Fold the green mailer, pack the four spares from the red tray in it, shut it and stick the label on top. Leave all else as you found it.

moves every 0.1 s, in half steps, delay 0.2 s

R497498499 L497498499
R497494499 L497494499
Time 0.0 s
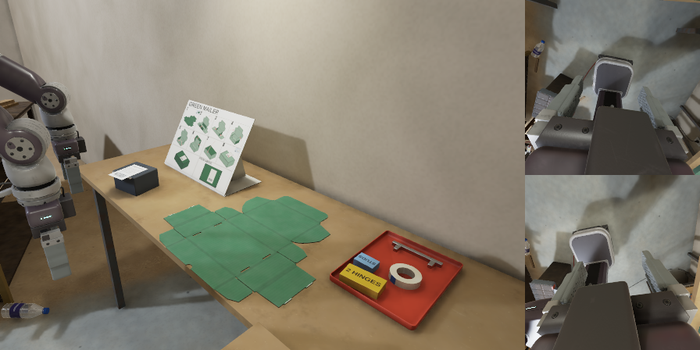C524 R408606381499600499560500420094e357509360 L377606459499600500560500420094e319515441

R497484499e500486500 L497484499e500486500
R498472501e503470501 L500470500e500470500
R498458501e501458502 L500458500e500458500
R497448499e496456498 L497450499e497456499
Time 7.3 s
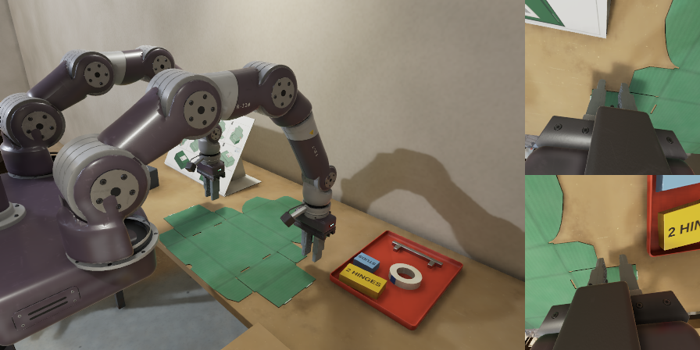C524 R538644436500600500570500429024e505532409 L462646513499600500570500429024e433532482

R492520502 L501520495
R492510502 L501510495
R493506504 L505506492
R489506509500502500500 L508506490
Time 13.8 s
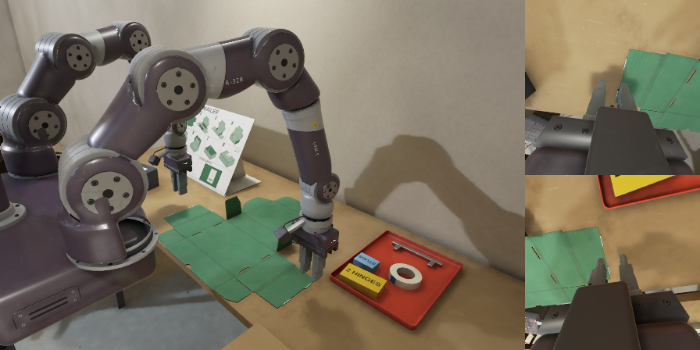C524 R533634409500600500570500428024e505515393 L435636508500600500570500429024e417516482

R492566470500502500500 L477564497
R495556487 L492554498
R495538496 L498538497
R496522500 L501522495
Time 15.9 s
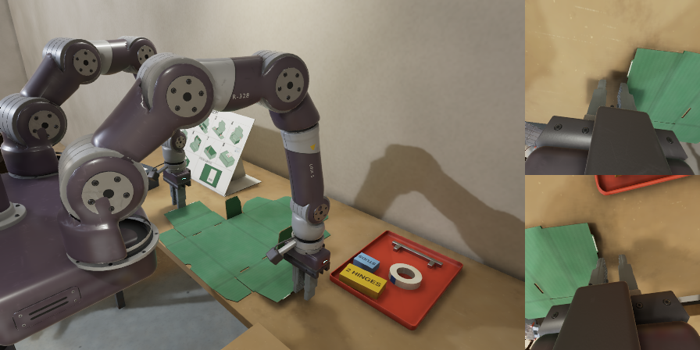C524 R529644407501600499569499428022e507522395 L434646505499600501569501428022e420523484

R480470517 L517470478
R478476518 L517476478
R480482517 L517482478
R483490515 L515490482
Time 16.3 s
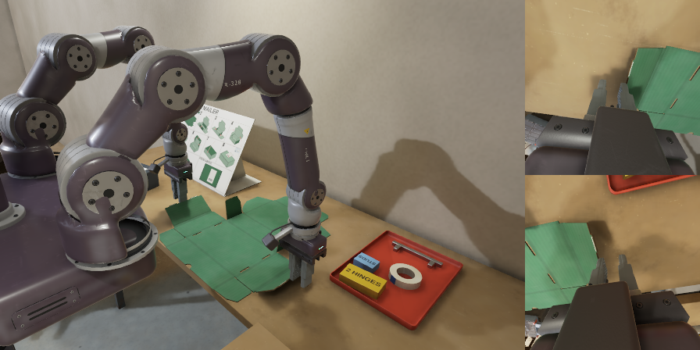C524 R526638410501600499569499428022e503517396 L436639503499600501569501428022e420517480

R489496509 L507496489
R505504492 L491504505
R520508474 L476508522
R529502466 L468502528
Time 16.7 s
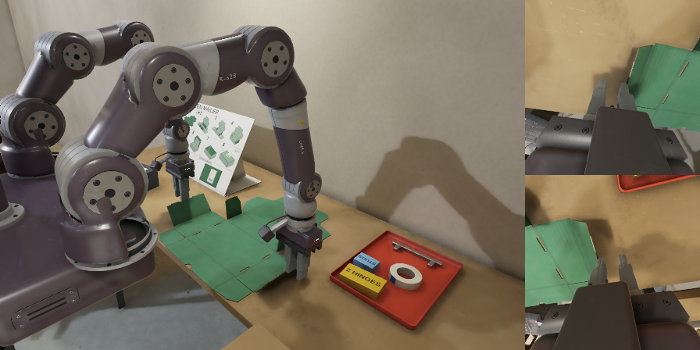C524 R525636411501600500569499428024e502515396 L437637502500600500569500428023e420516479

R526492466 L469492526
R506476471 L469478507
R478466476500500500492 L473466479500500500492
R434466479 L474468434
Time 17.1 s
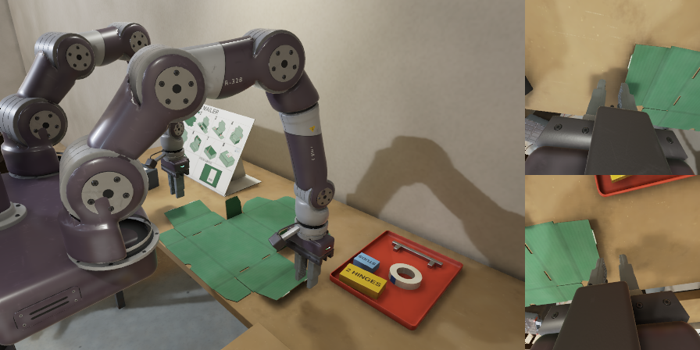C524 R530635404500600500569500428024e505514391 L431636506500600500569500428024e416515482

R393478477500500500508 L476480393500500500508
R376500476 L473502376
R381518476 L471518382
R424516485 L482516427
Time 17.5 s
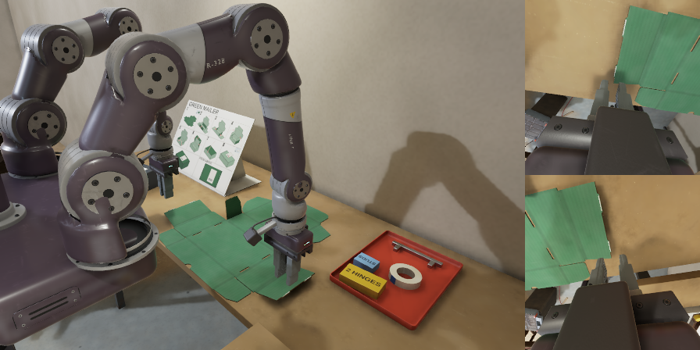C524 R511631400501600500569500428024e496507391 L426632488500600500569500428016e415507473

L494506474
R496502500
hold
L499498498
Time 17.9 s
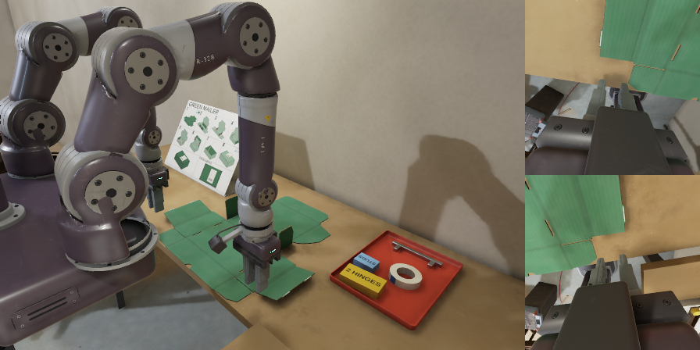C524 R502633398500600500569500428024e494507393 L424635478500600500569500428024e417508470

hold
hold
hold
hold
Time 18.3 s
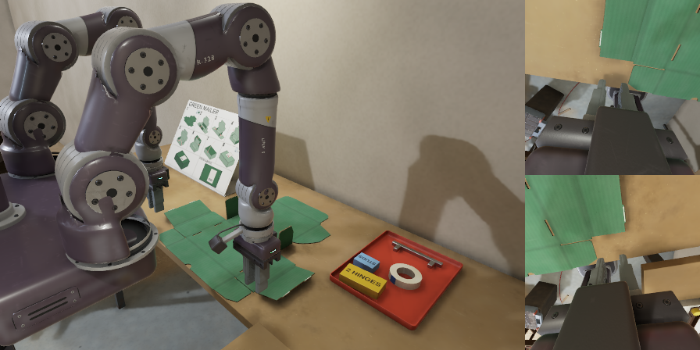C524 R502633398500600500569500428024e494507393 L424635478500600500569500428024e417508470

hold
hold
R500498500
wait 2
R499500498
hold
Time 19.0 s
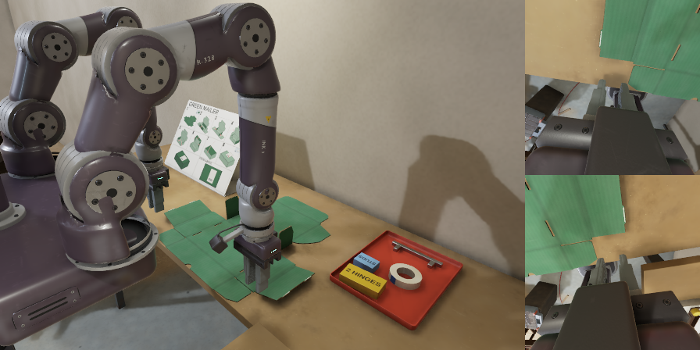C524 R502633398500600500569500428024e494507393 L424635478500600500569500428024e417508470

R496516500 L501516497
R491546505 L505548492e530544524
R490566506 L508566490e542562531
R492566507 L508566493
R493548504 L506550494
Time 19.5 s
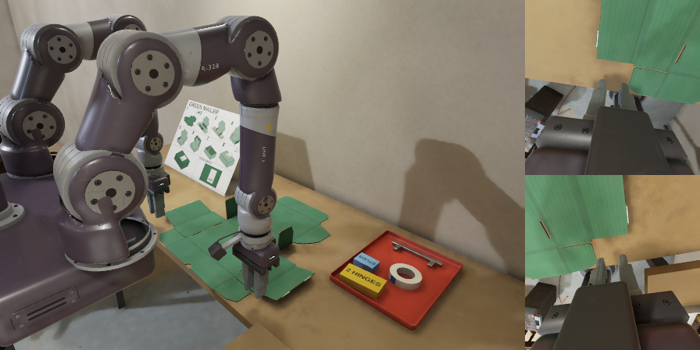C524 R501642399500600500569500428024e496515396 L425643477500600500569500428024e422516474

R494528501 L503528493
R494514501 L500514493
R493508504 L503508493
R491504508 L507504491
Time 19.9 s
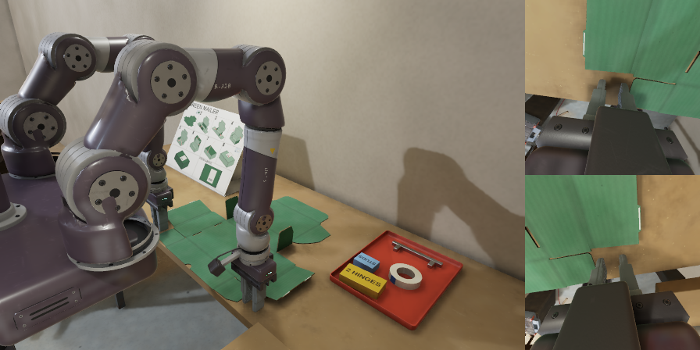C524 R500649400500600500569500428024e498523399 L426651476500600500569500428024e425523476

R489502509 L509506488
R492502507 L509506488
hold
hold
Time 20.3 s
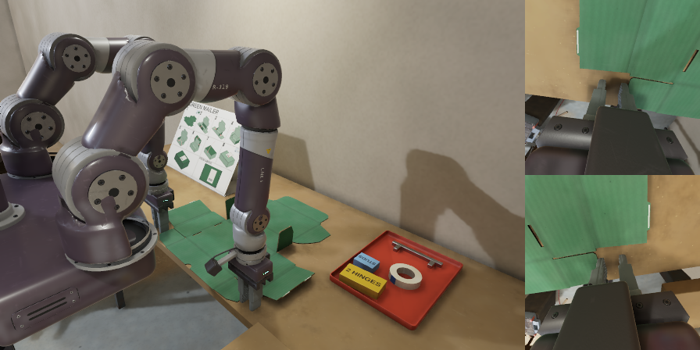C524 R498650402500600500569500428022e497523401 L427651475500600500569500428022e427523474

R497494502 L504496495
R495486503 L506488494
R493478504 L505478492
R491474505 L504474491
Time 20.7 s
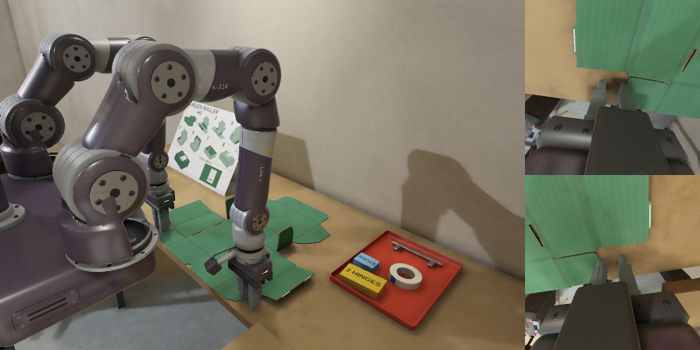C524 R498649402500600500569499428022e496522401 L427650475499600500569501428021e427522474

R488472507 L507472489
R487470510 L509468488
R483468515 L513468483
R483472515 L515472482
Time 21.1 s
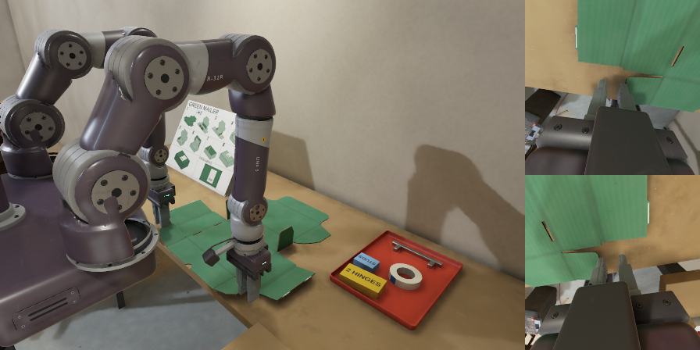C524 R497643403501600500569499428022e493517401 L429644473500600501569501428022e426517471

R498484501 L501484497
R514502485 L485502514e490502522
R522526475 L475526524e493526539
R522540475 L475540524
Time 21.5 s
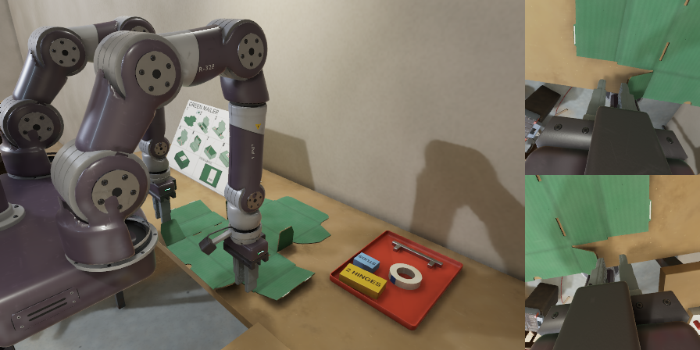C524 R497640403500600500569500428024e492513400 L429641473500600500569500428024e425513470

R511542484 L486544511
R499532498 L498534497
R487518510 L507518489
R482502513 L513500483
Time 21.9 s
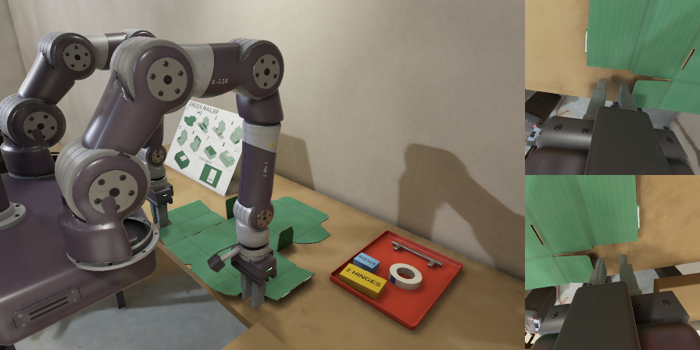C524 R500648401500600500569500428024e498521399 L426649476500600500569500428024e426522476

R481478516 L517478481
R481462516 L515462479
R477458521 L521460476
R473466525 L523466472
